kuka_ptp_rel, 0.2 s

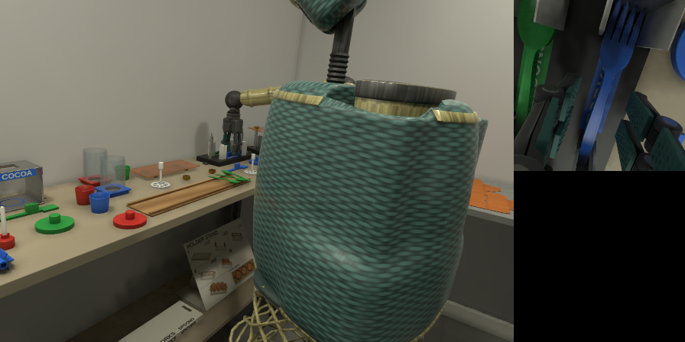R joints 115 44 60 92 -74 -78 114, 816 -281 59, 1 -2 -100, -96 -30 0, 46. Torso joints 538. Base. Camera -468 664 404, 73 -63 -26, -63 -77 10

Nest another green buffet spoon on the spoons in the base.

GRIP(46.1)
